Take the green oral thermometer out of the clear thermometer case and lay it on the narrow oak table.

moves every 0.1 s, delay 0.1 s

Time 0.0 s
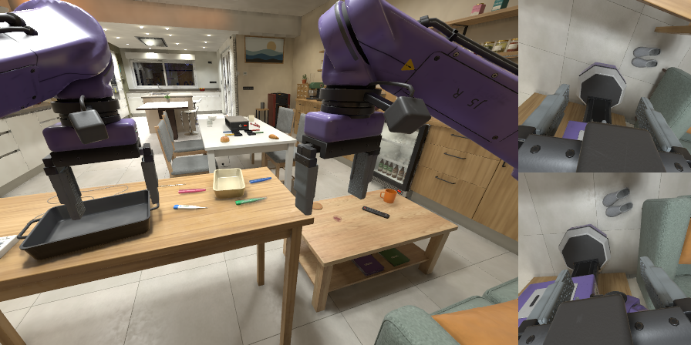C524 R526543319500600500591500542094e591532290 L442547321500600500591500543094e434523243

hold
B503500505
B510500519
B521501537
R496501503 L496502502 B530501554
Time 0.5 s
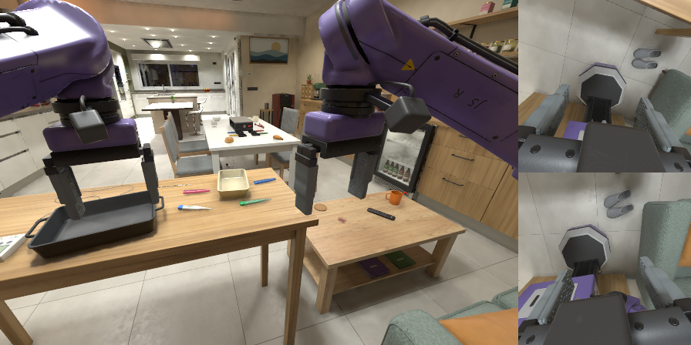C523 R526543319499600501591500542094e592533289 L442546321499600500591500543094e434523244

B535502563
B537502567
L499499498 B536502564
B531502554
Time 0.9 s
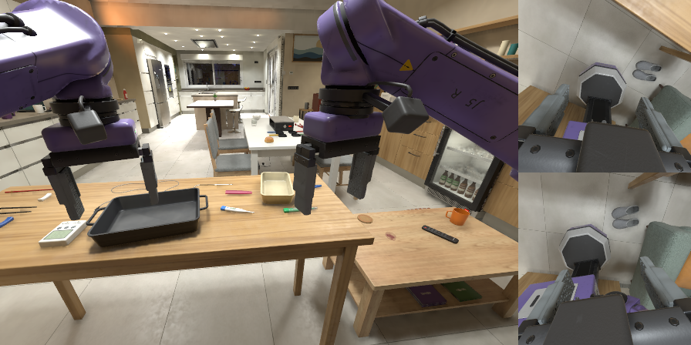C524 R526543319500600500591500542094e591532289 L442547320500600500590500543094e434523242

B522501541
L502499499 B512501522
R503499497 B508500506
B516500499
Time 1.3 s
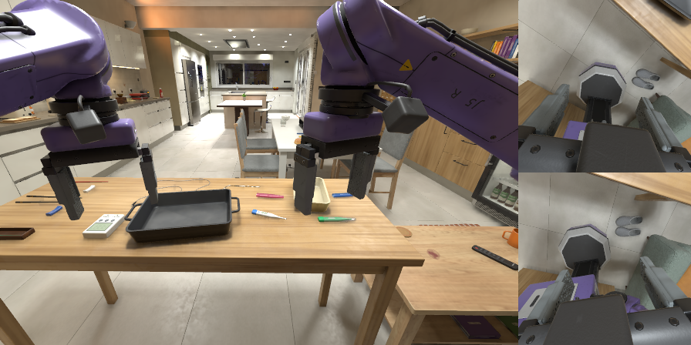C524 R526543319500600500591500542094e592532289 L442547320500600500591500542094e435523242

B530500499
R498502505 L498503505 B544500500
B554500500
B560500500
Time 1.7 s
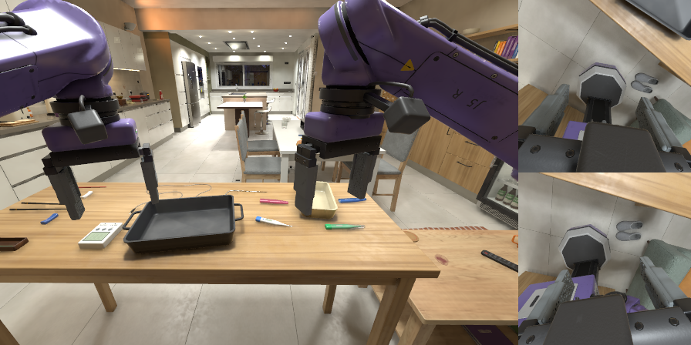C524 R526543319500600500591500542094e593532288 L442547321500600500590500543094e435523241

B561500500
B557500500
B548500500
B535500500
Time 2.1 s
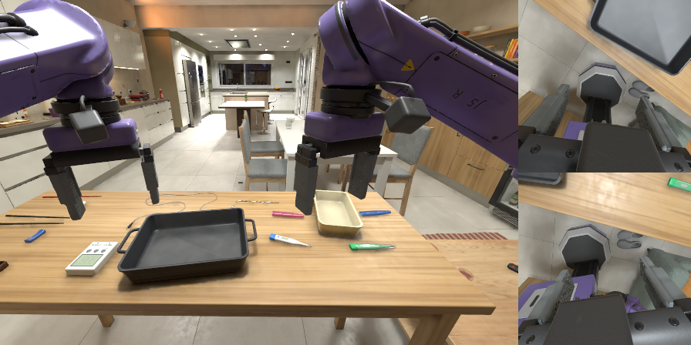C524 R526543319500600500591500542094e591532289 L442547320500600500591500542094e434523243

L501498497 B520500500
B507500498
B503500490
B505500477
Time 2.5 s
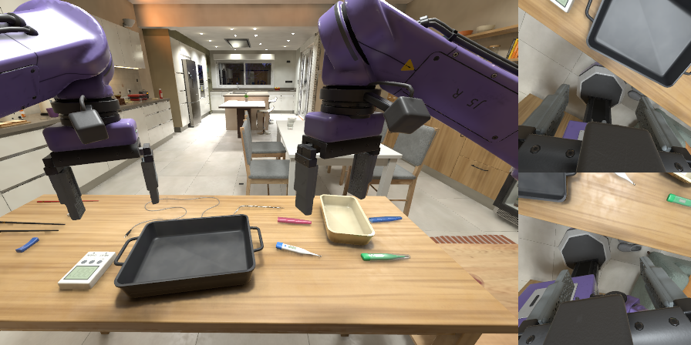C524 R526543319500600500591500542094e591532290 L442547320500600500591500542094e434523243

B509500464
L500502504 B512500452
R501500501 B515499442
R502499499 L502499500 B517499433
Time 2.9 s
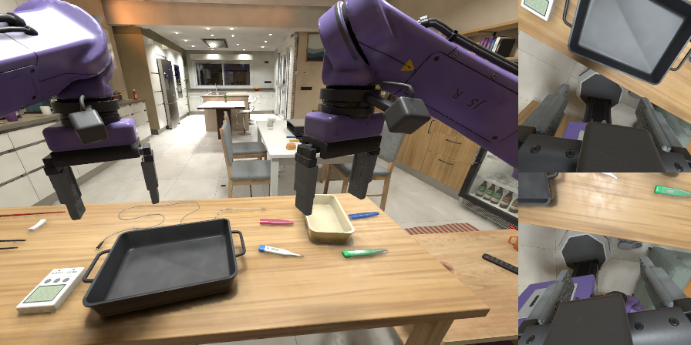C524 R526543319500600500591500542094e592532290 L442547321500600500591500543094e434523243

B518499427
B520499423
B521499419
R500501500 B521498418
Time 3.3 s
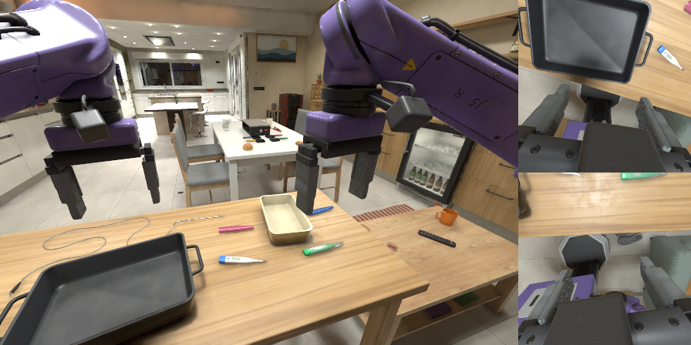C524 R527543319500600500591500542094e590532291 L443547321500600500591500542094e434523241

L501500500 B520498419
R501500499 B520499423
B519499429
B517499435
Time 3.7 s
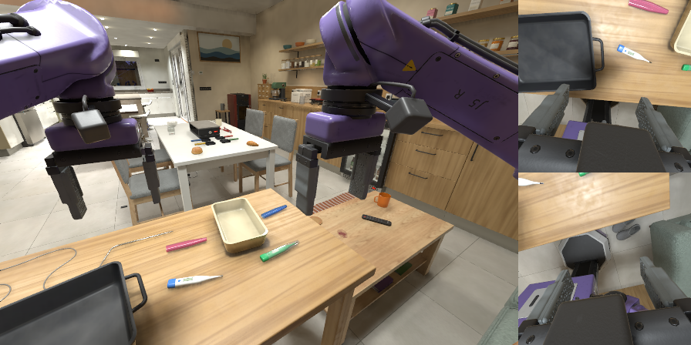C524 R527543319500600500591500542094e591532290 L443547321500600500591500542094e434523243

B514499444
B511499456
L499499498 B508500468
R499499499 B505500480
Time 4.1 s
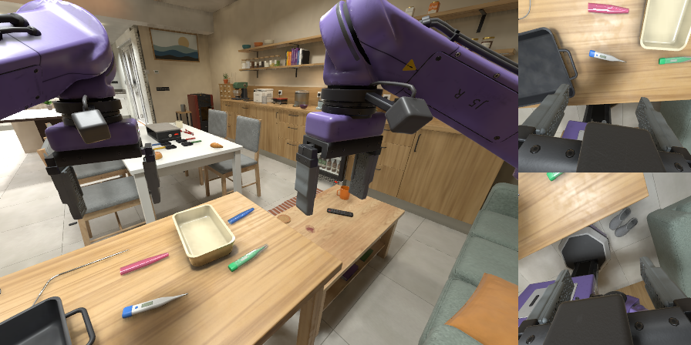C524 R527543319500600500591500542094e591532290 L443547321500600500591500543094e434523242

hold
R498499499 L498500499
L499500499
R499500500
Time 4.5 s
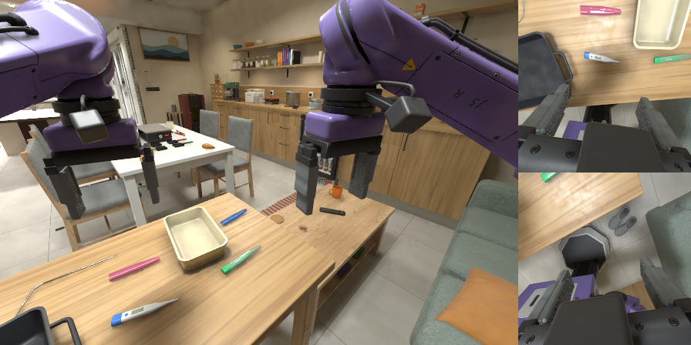C524 R526543319500600500591500542094e592532290 L442547321500600500591500543094e434523243

hold
hold
hold
R499500500500499500460 L501500500500501500460
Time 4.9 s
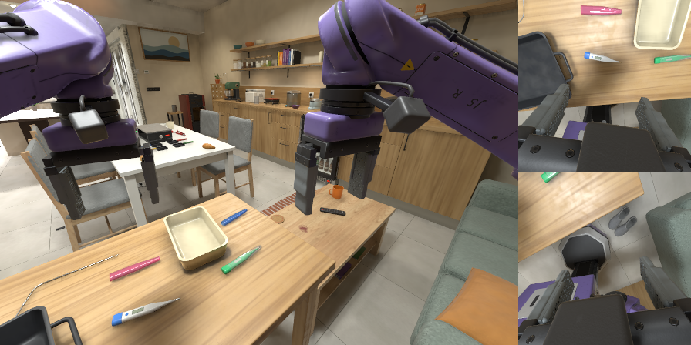C524 R526543319500600500591500542094e591532290 L442547321500600500591500543094e434523243

R495503505500494502460 L504503502500504500460
R489507511501488504460 L510507506500508500460
R480515521502478508486 L519515512500515500500
R472521529502469511500 L528522518501521500462
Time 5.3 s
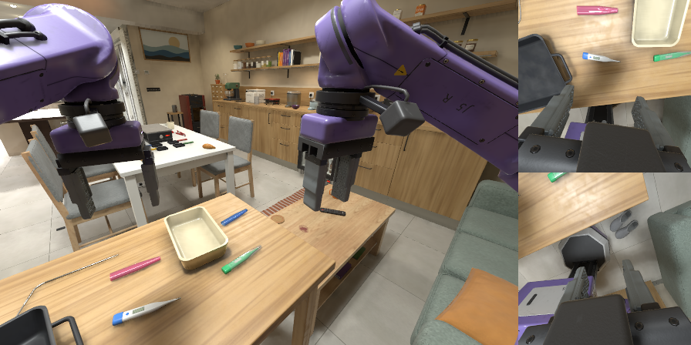C524 R525544320498600500588501548049e591534293 L444548321500600500592500539082e434523244

R465528536502462513500e489536545 L534528521501526500500
R462531539502459514500e485537542 L537532523501528500500
R460534539503459515500e483540539 L537534522501529499500
R461537538503458515500e481544538 L535537521501529499500
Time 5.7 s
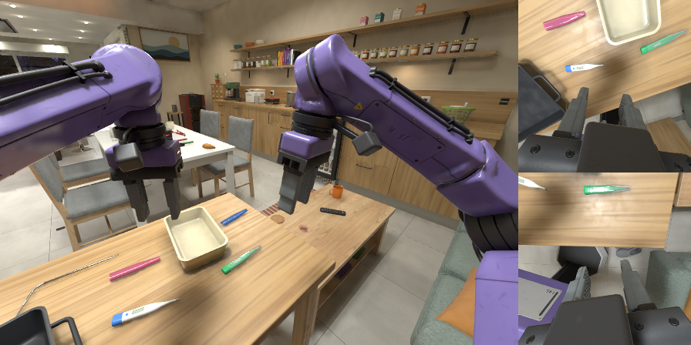C524 R514552331485599499561510578044e587545307 L454556328500600500599500512044e438527249

R462540536504458515500e481546534 L533540520501529499500
R464543534504458515500e480546530 L532542519501528500500
R467546531503459515500e480546525 L529544517502528500500
R470549528503459515500e480546521 L526546515502528500500
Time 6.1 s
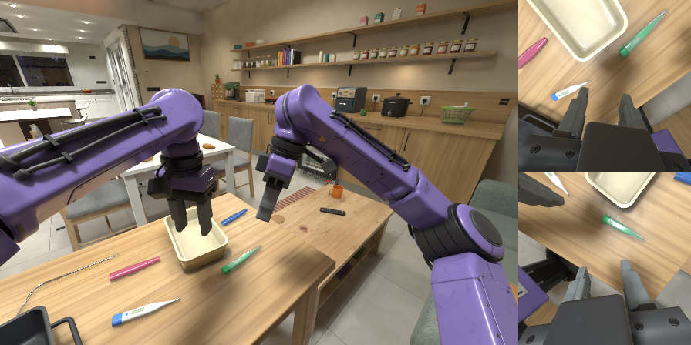C524 R501565343471595491515514598044e580560319 L466569335501600501598499478044e441532256

R475552523503459515500e482547517 L521548513502529499500
R479553518504459514500e483546513 L517548510501528499500
R485550512503462513500e486541509 L512545507501526499500
R490545506503466512500e489535506 L508539504501523500500
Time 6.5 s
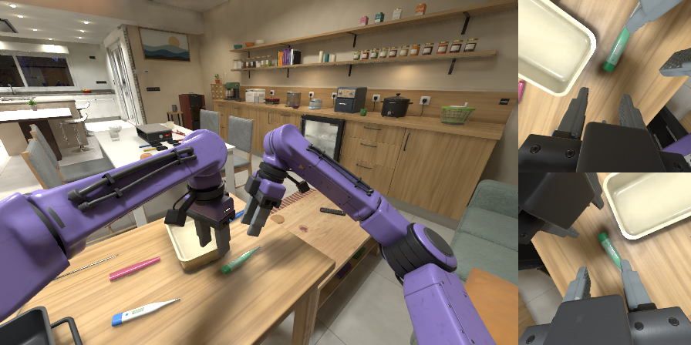C524 R492582352463590477465509593044e574575326 L473586340502600502585500447044e442537260

R495534502502474509500e495522503 L504529502501518500500
R498524500502482506500e500511500 L502521501501512500500
R499512500501490503500 L500510500501507500500
hold
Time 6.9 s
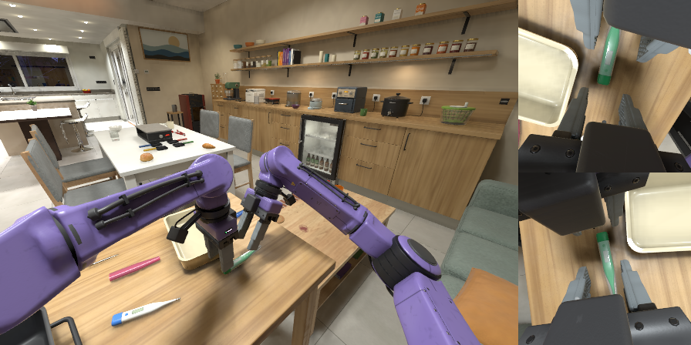C524 R489596354462586465433501575044e571584327 L476598341502600502569500428044e440540263

R500501499 L500501499
hold
hold
R496507498500500500494 L500507502500499500488
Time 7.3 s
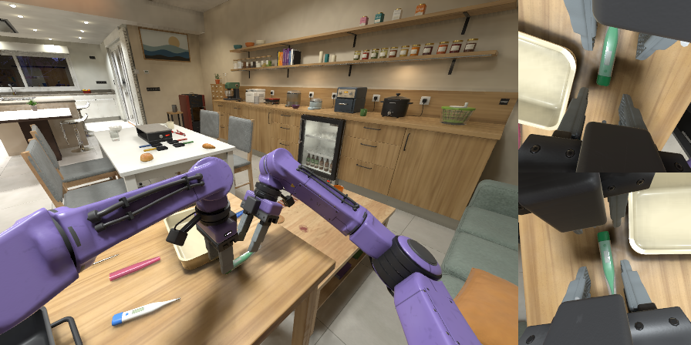C524 R489597354463586465432500573044e571584327 L476598341502600503568500427044e440540263

R493514496 L501515503
R492521495 L501522503
R494523496 L501524503
R497521498 L500520502
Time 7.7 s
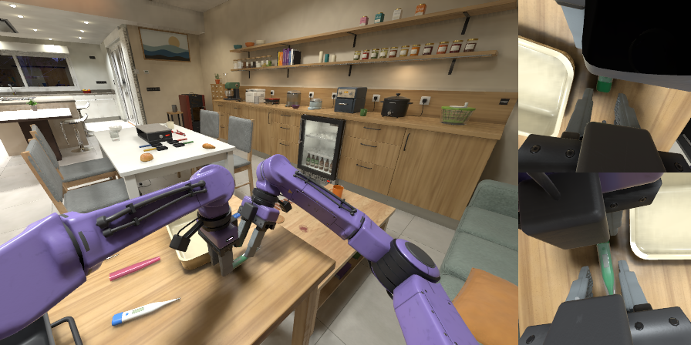C524 R488602352463586465432501573038e571586327 L476603342502600502568500427032e440542264

R498515499 L500515501
R499509499 L500508500
hold
R500501499
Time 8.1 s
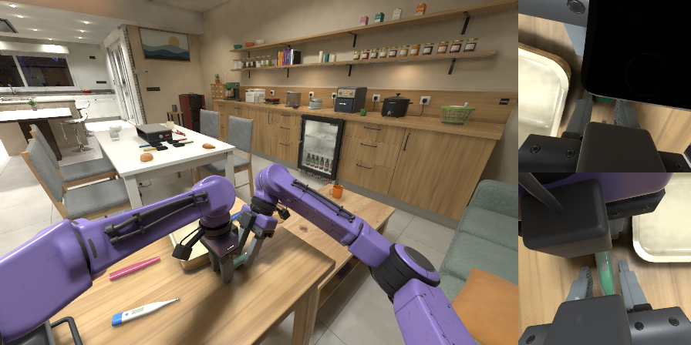C524 R487607352463586465432500573038e572589327 L476608342502600502568500427032e440543265

hold
hold
R500500500500499500462 L499500500500500500468
Re498504500
hold
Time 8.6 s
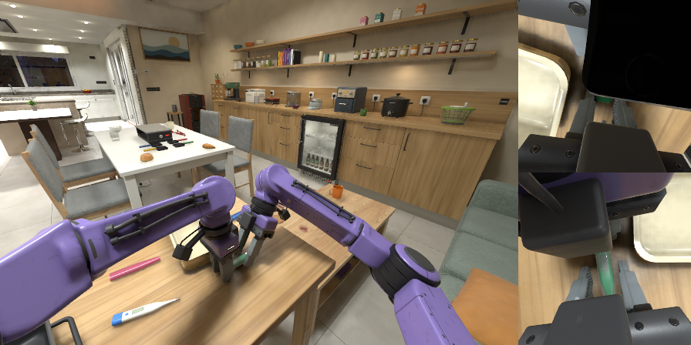C524 R487607352463586465432500573036e572590327 L476608342502600503568500427020e440543265

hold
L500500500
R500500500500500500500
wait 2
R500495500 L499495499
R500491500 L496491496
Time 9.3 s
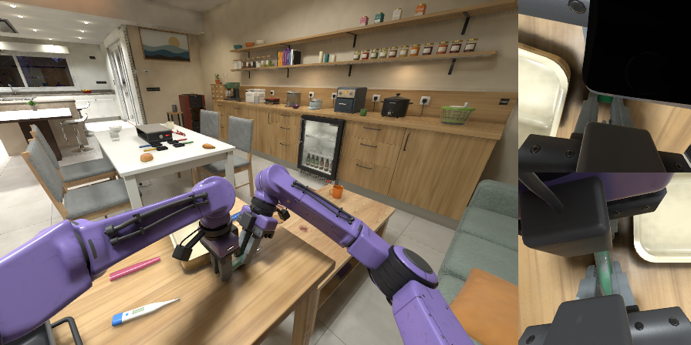C524 R487607352463586465431500573020e571591327 L476609342502600503568500427020e440543265

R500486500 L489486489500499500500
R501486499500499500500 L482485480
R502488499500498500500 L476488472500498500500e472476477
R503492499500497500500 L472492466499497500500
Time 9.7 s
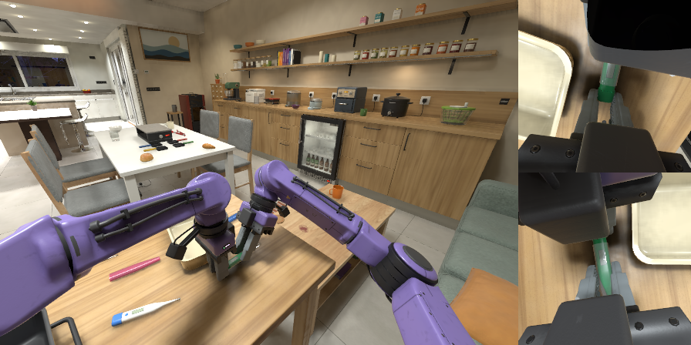C524 R486604352463586464431500572020e571589327 L473605339502600503569501428022e437539262

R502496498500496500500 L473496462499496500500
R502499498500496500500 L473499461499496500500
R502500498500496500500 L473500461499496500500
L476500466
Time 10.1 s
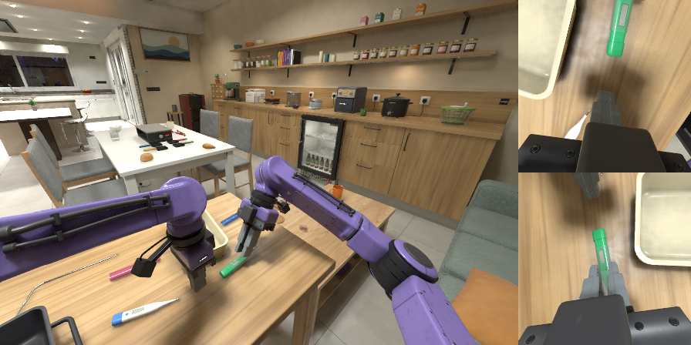C524 R487601351464586463428500570013e571587327 L465603329502600503571500430000e427531252

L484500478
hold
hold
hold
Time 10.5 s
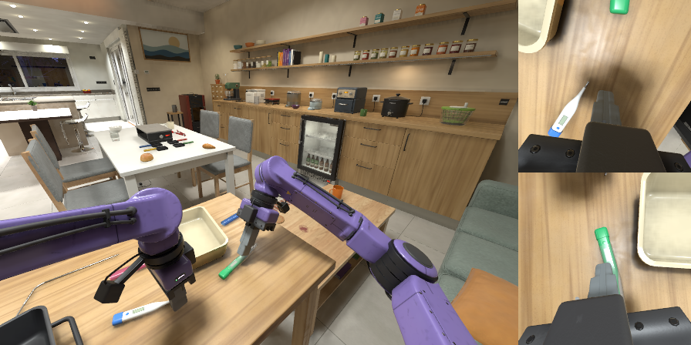C524 R488601351465586462427500568000e571587328 L458603319503600503573500432000e421527245

R499500500500499500536 L507500507500499500538
R498500501500497500500 L514499515500498500500
R496501502500495500500 L523500525500497500500
R496503503500494500500 L528501531500496500500
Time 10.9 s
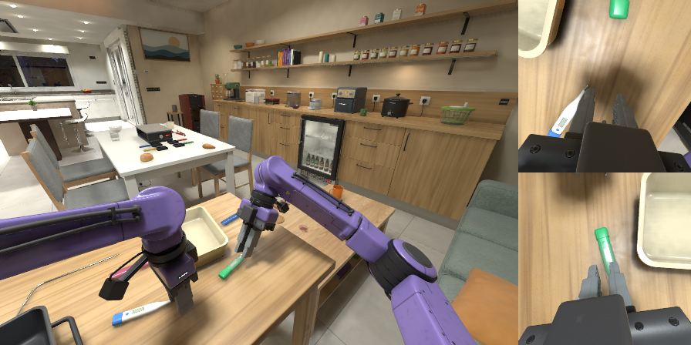C524 R488601351465585461426500567031e570587328 L460603321502600503574500433038e423527246

R496506502500494500500 L531504534500495500500
R497508502501494500500 L530506533501495500500
R497511501 L527510530501495500500
R498511501500497500500 L523512526501496500500
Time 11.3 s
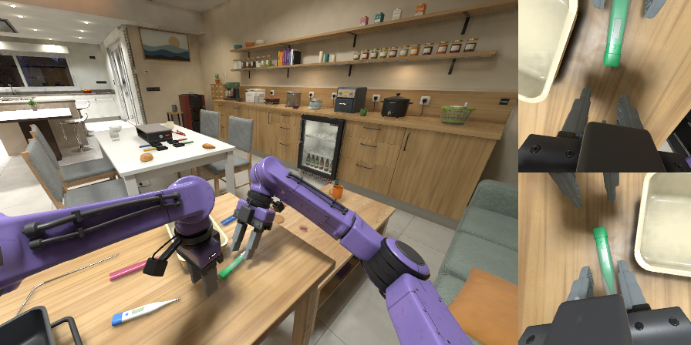C524 R486603352468586459421500562036e567587328 L470604331502600502578500437038e434533256

R499510500 L516513518
R500507500 L510511511501498499500
L504507505
hold
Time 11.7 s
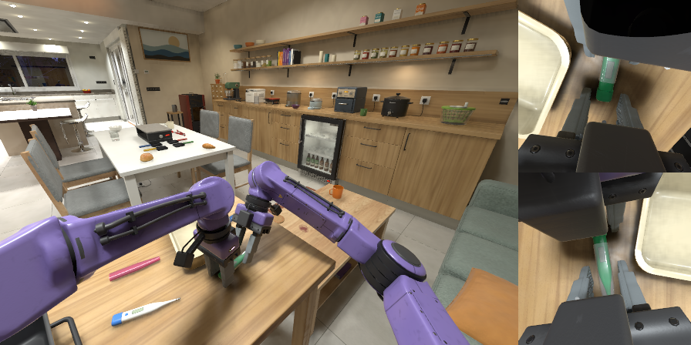C524 R486607352469585458420500559036e566588328 L476608338502600502580500440038e440539262

hold
hold
R500500500500500500494 L500500500500500500494
hold
